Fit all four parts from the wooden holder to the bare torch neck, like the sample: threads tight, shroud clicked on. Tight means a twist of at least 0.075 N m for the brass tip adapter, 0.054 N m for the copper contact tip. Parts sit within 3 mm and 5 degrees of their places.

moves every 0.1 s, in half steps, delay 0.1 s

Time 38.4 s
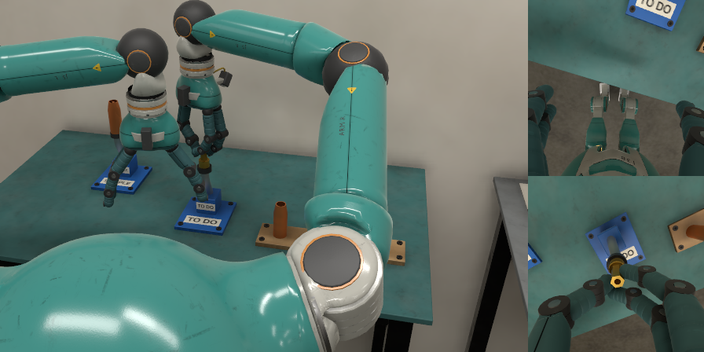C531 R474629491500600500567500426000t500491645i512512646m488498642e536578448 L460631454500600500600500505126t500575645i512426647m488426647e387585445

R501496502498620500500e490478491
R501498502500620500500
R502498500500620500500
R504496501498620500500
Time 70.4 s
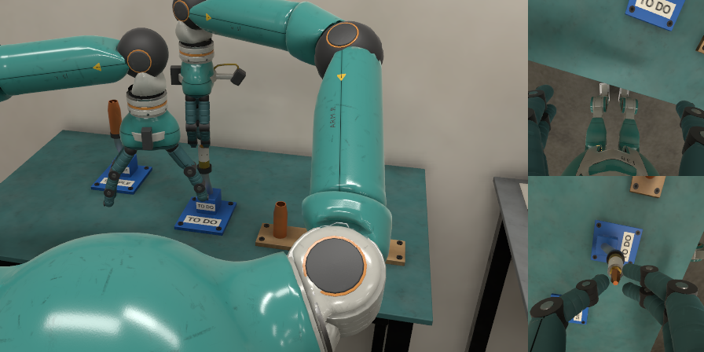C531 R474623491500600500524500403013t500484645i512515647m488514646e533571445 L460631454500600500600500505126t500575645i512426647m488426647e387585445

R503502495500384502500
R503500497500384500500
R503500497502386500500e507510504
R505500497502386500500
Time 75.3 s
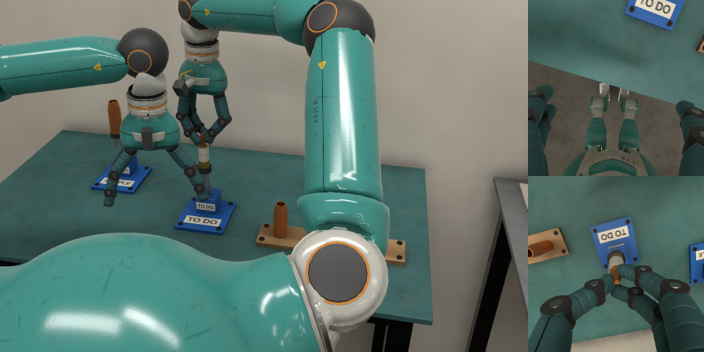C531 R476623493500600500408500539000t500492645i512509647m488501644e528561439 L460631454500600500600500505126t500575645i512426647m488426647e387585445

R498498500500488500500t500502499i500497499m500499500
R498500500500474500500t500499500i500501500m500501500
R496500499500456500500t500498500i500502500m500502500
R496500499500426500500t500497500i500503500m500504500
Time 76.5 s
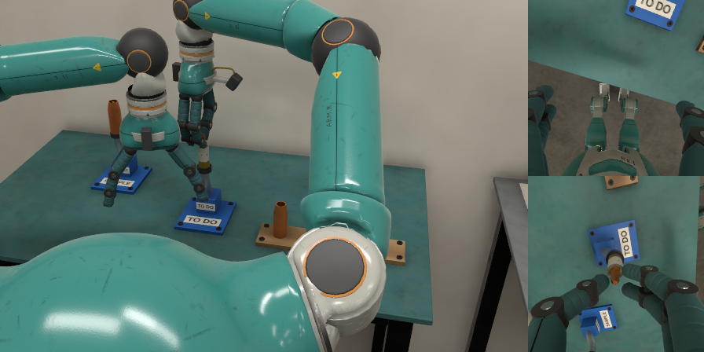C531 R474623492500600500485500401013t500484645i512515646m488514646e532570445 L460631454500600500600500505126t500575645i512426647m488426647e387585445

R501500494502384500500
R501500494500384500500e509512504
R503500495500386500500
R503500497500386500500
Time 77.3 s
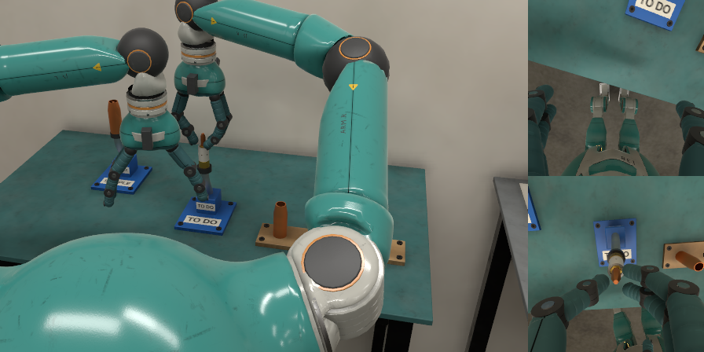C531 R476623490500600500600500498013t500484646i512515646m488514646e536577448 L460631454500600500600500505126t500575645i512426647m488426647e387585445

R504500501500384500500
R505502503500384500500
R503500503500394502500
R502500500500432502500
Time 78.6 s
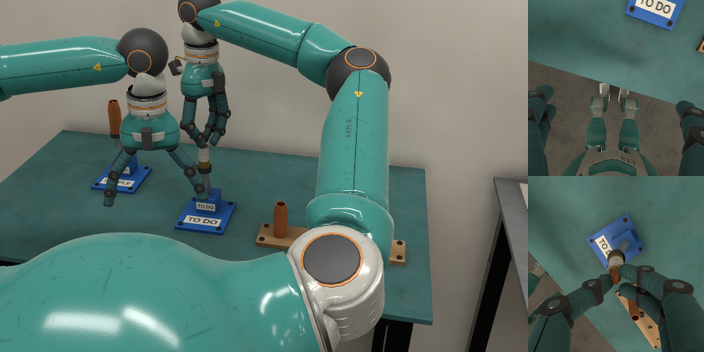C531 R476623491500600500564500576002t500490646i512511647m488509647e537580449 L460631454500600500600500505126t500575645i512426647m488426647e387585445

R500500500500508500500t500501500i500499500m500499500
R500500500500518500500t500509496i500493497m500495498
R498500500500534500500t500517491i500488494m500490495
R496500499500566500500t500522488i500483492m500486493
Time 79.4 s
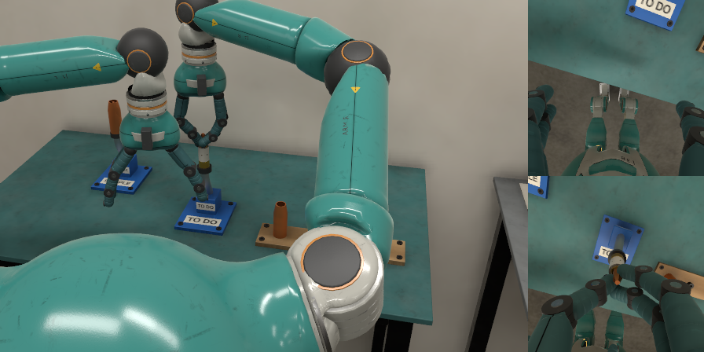C531 R475623490500600500600500495000t500493645i512509647m488500643e536577448 L460631454500600500600500505126t500575645i512426647m488426647e387585445

R498498501498616500500i500482492
R497500503500618500500e490480491
R497498503500618498500
R500498502499616498500
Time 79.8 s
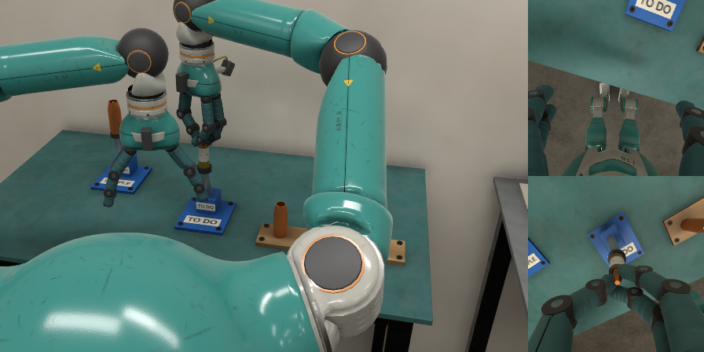C531 R474623491500600500561500421000t500493645i512509647m488500643e534573446 L460632454500600500600500505126t500575645i512426647m488426647e387585445

R499498504498616500500
R501498502500618500500
R501498502500618500500e492478490
R501498502500616500500
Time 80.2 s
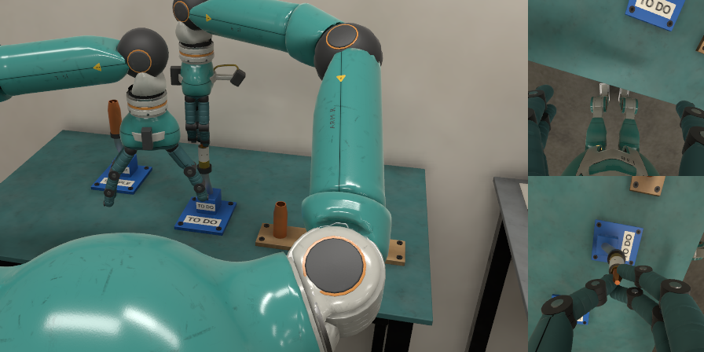C531 R474623493500600500480500402000t500493645i512509647m488500643e532570444 L460631454500600500600500505126t500575645i512426647m488426647e387585445

R504498501498616500500
R504498501498616500500
R502498500499616498500
R502498499500616498500e487476485
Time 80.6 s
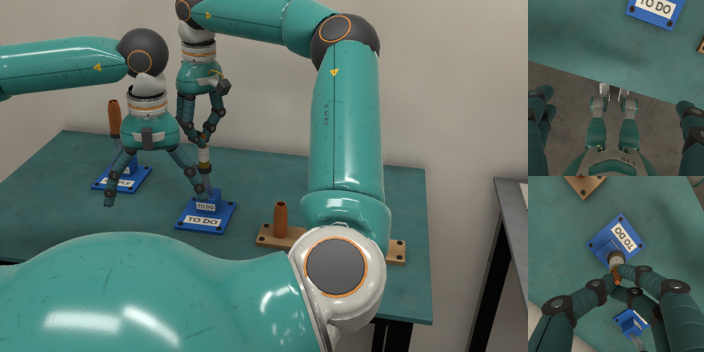C531 R475623493500600500413500451000t500493645i512509647m488500643e530566443 L460632454500600500600500505126t500575645i512426647m488426647e387585445

R504498499500618500500
R503498497500618500500
R503498497500608500500
R500498498500568500500
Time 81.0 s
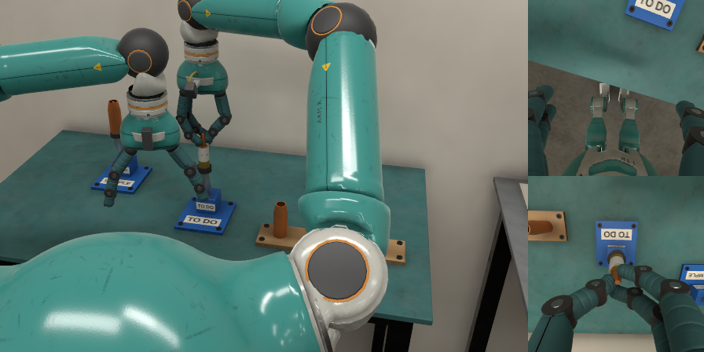C531 R476623493500600500405500532000t500493645i512510647m488499643e528562440 L460631454500600500600500505126t500575645i512426647m488426647e387585445

R499498498500526500500
Rt500517490i500481490
hold
Rt500513493i500485493m500494497
R497496495t500505498i500495498m500498499
R497492495t500499500i500501500m500501500
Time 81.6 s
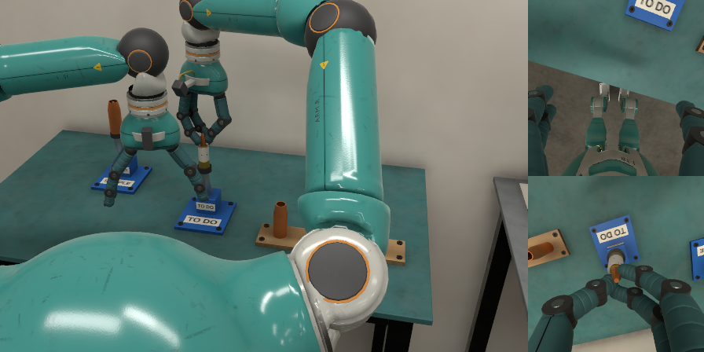C531 R477624494500600500410500543000t500493645i512510647m488500643e528561439 L460631454500600500600500505126t500575645i512426647m488426647e387585445

R497476495t500498500i500502500m500502500
R499460496500496500500t500497500i500503500m500503500
R513452491500484500500t500497499i500504500m500505500
R533462483500470500500t500488500i500511500m500516502
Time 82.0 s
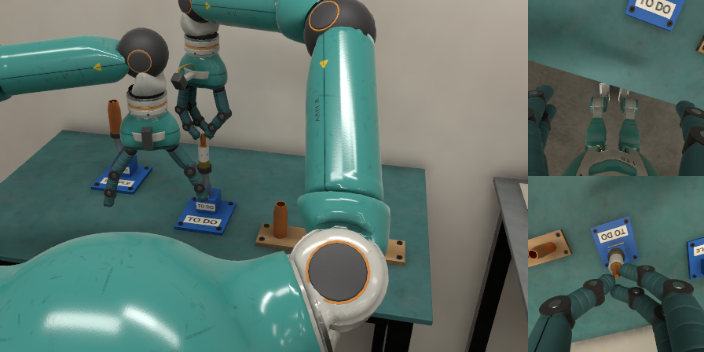C531 R476618493500600500409500541000t500490645i512513647m488502643e529559438 L460631454500600500600500505126t500575645i512426647m488426647e387585445

R558494471500454500500t500483501i500514500m500522503e573500487
R579528461498440500500t500485501m500520503e605522492
R586546457498432500500i500507499e617538491
R586548457500432500500m500507501e614548488
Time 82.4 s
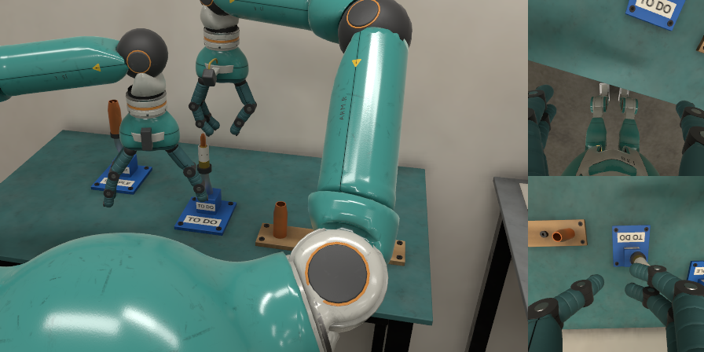C531 R490619486500600500400500505032t500474646i512526647m488522646e548563435 L460631454500600500600500505126t500575645i512426647m488426647e387585445

R582554458500432500500
R577560461500432500500m500502500
R561562469500432500500
R542562477498434500500
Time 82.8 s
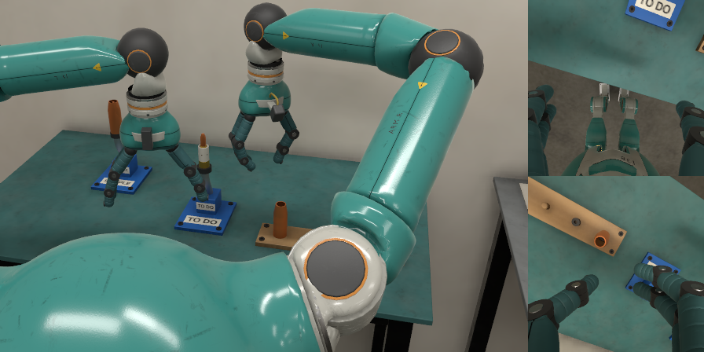C531 R507630478500600501410500456037t500472646i512527646m488527647e568572430 L460631454500600500600500505126t500575645i512426647m488426647e387585445

R524554487498446500500
R510542494500460500500
R502522499500480500500
R500508498500494500500
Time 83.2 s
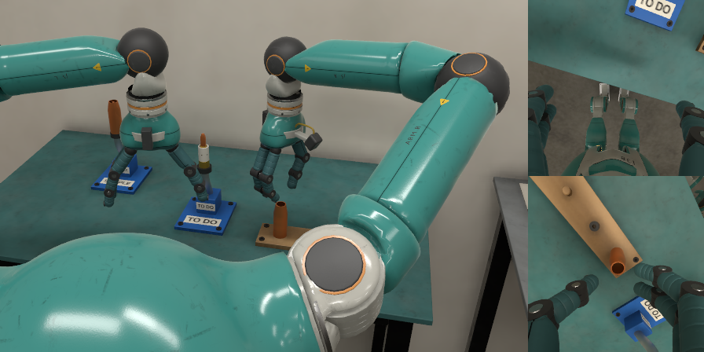C531 R512641475500600500432500427037t500472646i512527646m488527647e572577430 L460631454500600500600500505126t500575645i512426647m488426647e387585445

R500500500
hold
R500502500t500505500i500496500m500496500
R500514500t500506500m500495500
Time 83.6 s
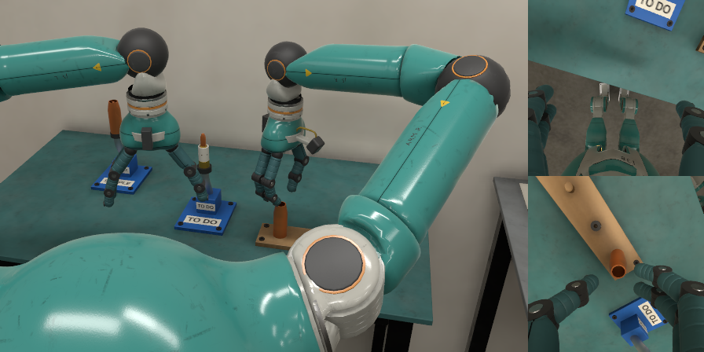C531 R512641475500600500432500427036t500473646i512527646m488526647e572577430 L460631454500600500600500505126t500575645i512426647m488426647e387585445

R500526498i500496500m500495500
R500530498t500506500i500496500m500495500
R502528499t500506500i500496500m500495500
R500520498t500506500i500496500m500495500
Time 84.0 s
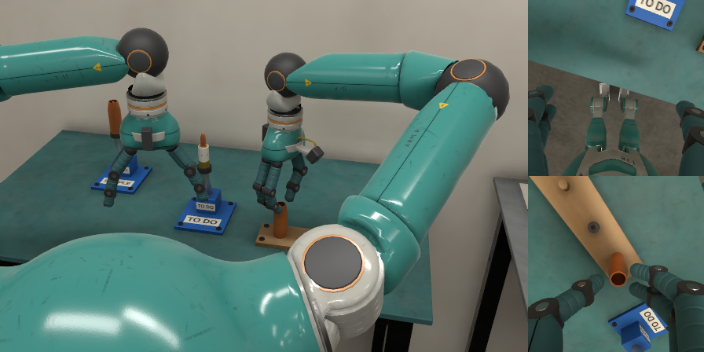C531 R512647475500600500432500427023t500481646i512522646m488520647e572579431 L460631454500600500600500505126t500575645i512426647m488426647e387585445

R500514500t500506500i500496500m500495500
R500510500t500506500i500496500m500495500
R500506500t500501499i500496500m500499500
R500504500t500500499i500496500
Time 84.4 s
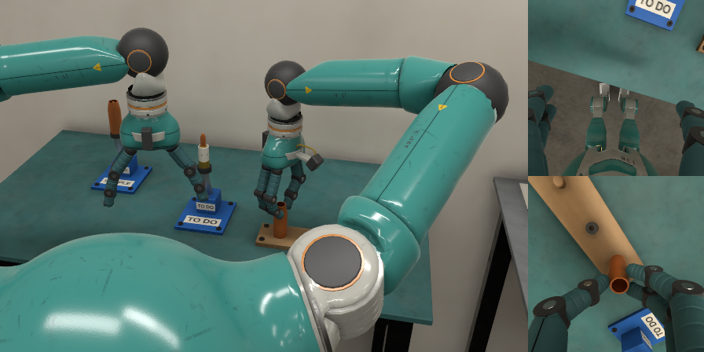C531 R512649475500600500432500427016t500485646i512518646m488517647e572580431 L460631454500600500600500505126t500575645i512426647m488426647e387585445

Rt500507497i500497499m500495498
Rt500514495i500494498m500491497
Rt500518493i500491496m500488496
R500500500i500490496m500488496
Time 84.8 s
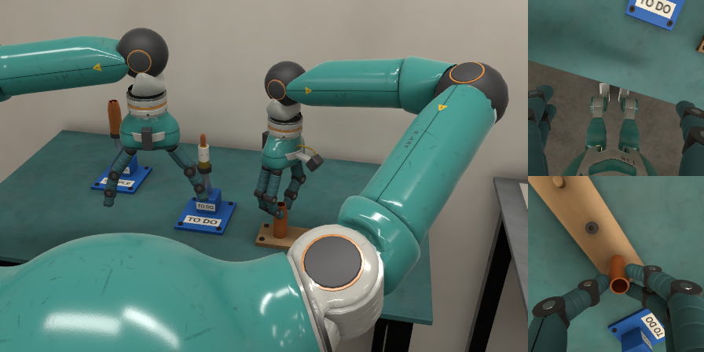C531 R512649475500600500432500427014t500486645i512518646m488517646e572580431 L460631454500600500600500505126t500575645i512426647m488426647e387585445

R500492500t500515494i500489496
R500482500
R500460500t500510496i500492497m500491497e498482491
R500442500e495474488
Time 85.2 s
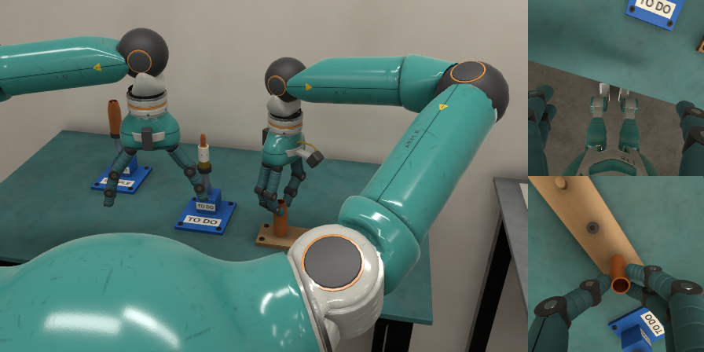C531 R512645475500600500432500427013t500487645i512518646m488517647e572578431 L460631454500600500600500505126t500575645i512426647m488426647e387585445

R500420502m500490497
R498406501t500512495i500490497m500489496
R493396504t500514494i500489496m500488496
R486394509m500487495
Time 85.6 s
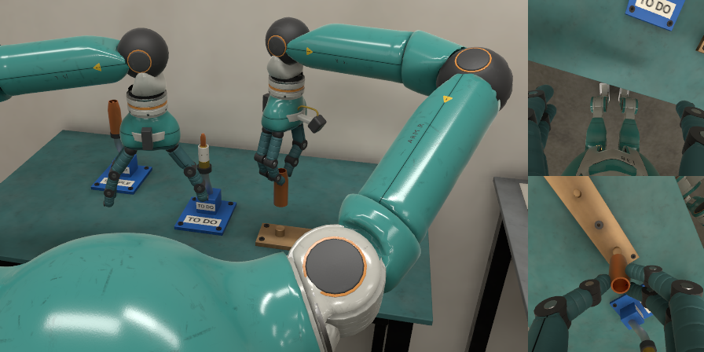C531 R511626475500600500432500427013t500487645i512518646m488517647e570572428 L460631454500600500600500505126t500575645i512426647m488426647e387585445

R469400517
R451410523e436460518
R430430533e417464528
R416450542e405476535
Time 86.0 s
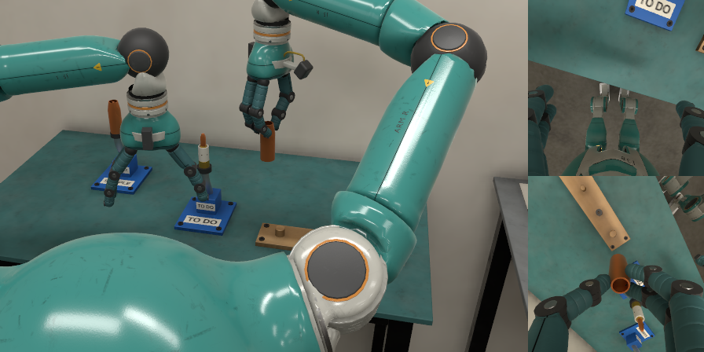C531 R502607480500600500432500427013t500487645i512518646m488516646e557564432 L460631454500600500600500505126t500575645i512426647m488426647e387585445

R409470546e396488539
R409480544e395496535
R421494539e409502528
R437504530
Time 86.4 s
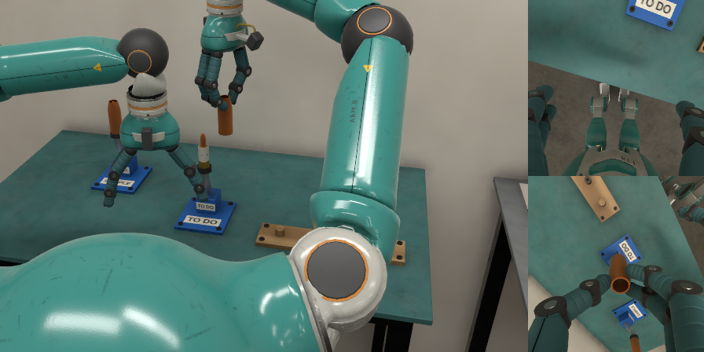C531 R483602489500600499432500426013t500487645i512518646m488516646e536563440 L460631454500600500600500505126t500575645i512426647m488426647e387585445

R456508520
R472510514
hold
R498502501
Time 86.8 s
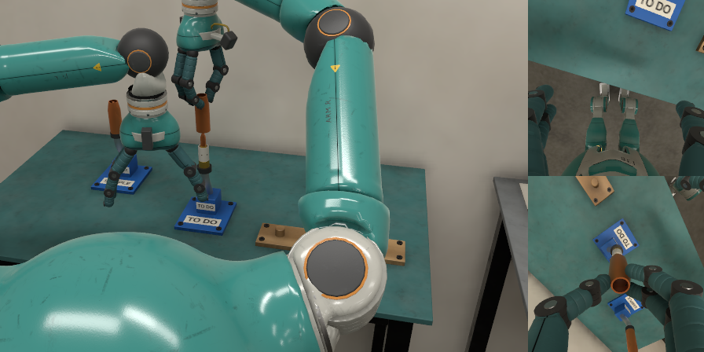C531 R476604492500600500432500427013t500487645i512518646m488516646e528565442 L460631454500600500600500505126t500575645i512426647m488426647e387585445

hold
hold
R500504502
R501510504501500502500
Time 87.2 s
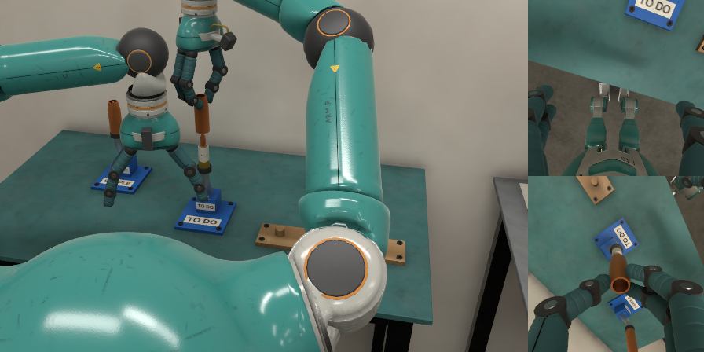C531 R476604492500600500432500427013t500487645i512518646m488516646e528565442 L460631454500600500600500505126t500575645i512426647m488426647e387585445

R501520502
R502526500500500502500
R500526500
R500520500
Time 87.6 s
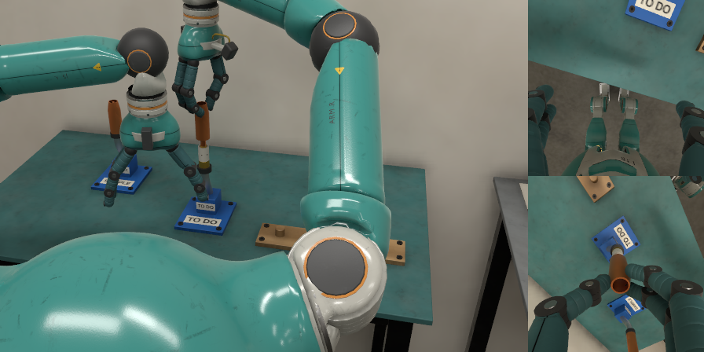C531 R476609493499600500432499427013t500487645i512518646m488516646e531567443 L460631454500600500600500505126t500575645i512426647m488426647e387585445

hold
R500502500
hold
R500500500
hold
R502502499
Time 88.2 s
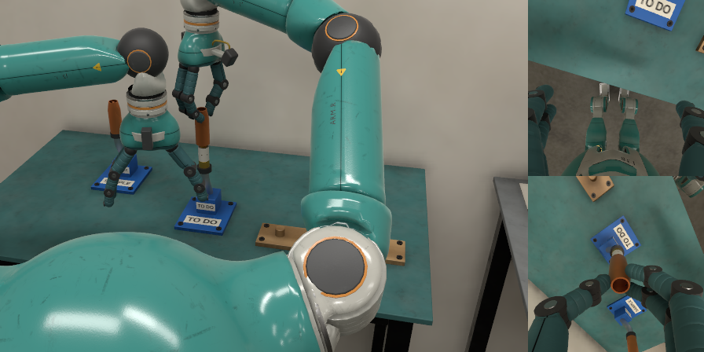C531 R476610493499600500432499427013t500487645i512518646m488516646e531567443 L460631454500600500600500505126t500575645i512426647m488426647e387585445

R502504499
R500506500
hold
R498506500
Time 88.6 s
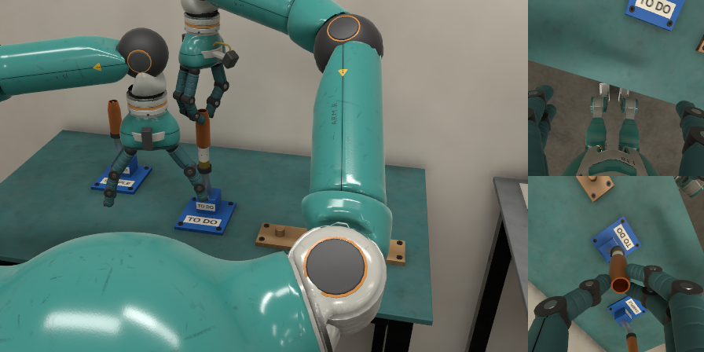C531 R476611493499600500432499427013t500487645i512518646m488516646e532567443 L460631454500600500600500505126t500575645i512426647m488426647e387585445

R498506501
R500506502
R500506500
R500508500i500488495
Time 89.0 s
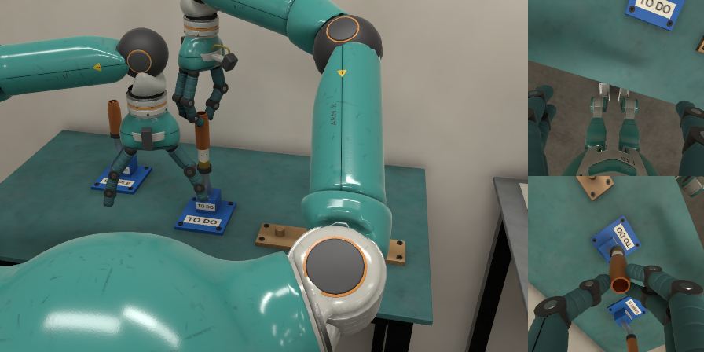C531 R476613493499600500432499426013t500487645i512518646m488516646e532568443 L460631454500600500600500505126t500575645i512426647m488426647e387585445

R502510500
R502510500
R500510500
R498510500
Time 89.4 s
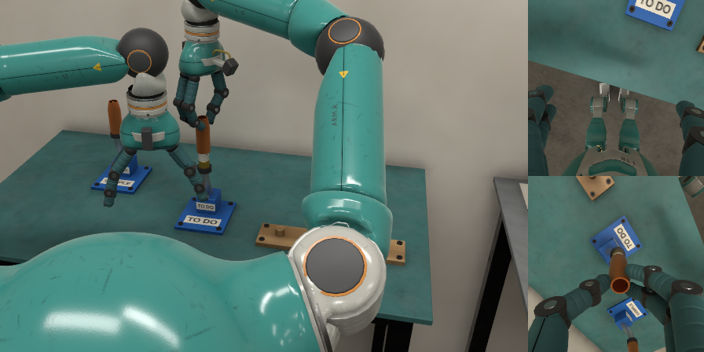C531 R476615493499600500432499427013t500487645i512517646m488516646e533569444 L460631454500600500600500505126t500575645i512426647m488426647e387585445

R500510500
R500510500
R500512498
R500512498
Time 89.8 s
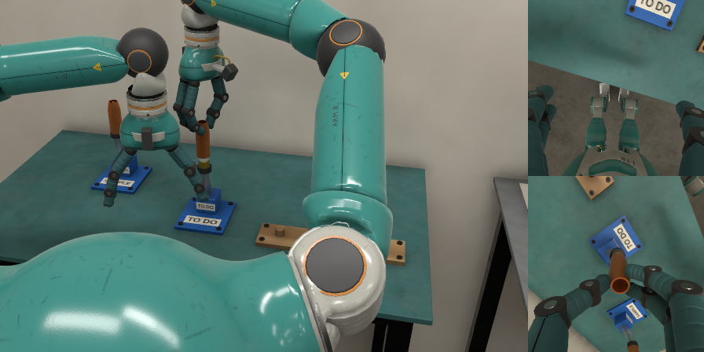C531 R476618493499600500432499427013t500487645i512517646m488516646e533569444 L460631454500600500600500505126t500575645i512426647m488426647e387585445

R500510500
R500510500
R500512500
R500512500
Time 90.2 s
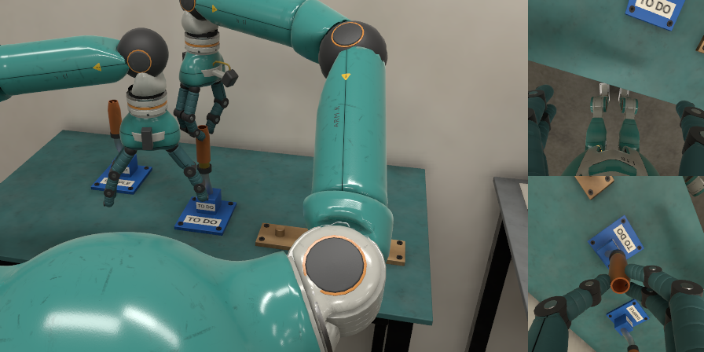C531 R476620493498600500432499427013t500487645i512517646m488516646e534570445 L460631454500600500600500505126t500575645i512426647m488426647e387585445

R500510500
R500510500
R500510500
R500506500
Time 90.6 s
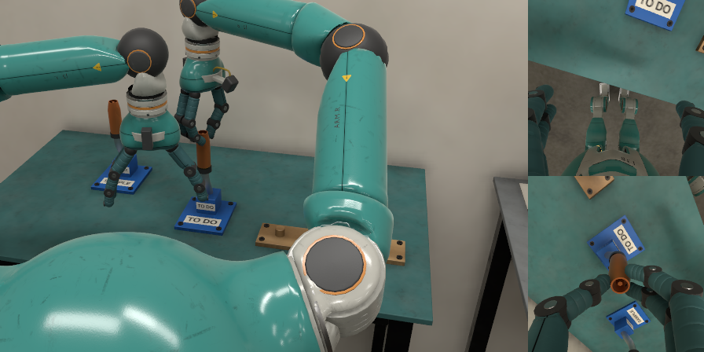C531 R476622493499600500432499427013t500487645i512517646m488516646e534571445 L460631454500600500600500505126t500575645i512426647m488426647e387585445

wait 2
R500506500
R500510500
R500514500
R500518500
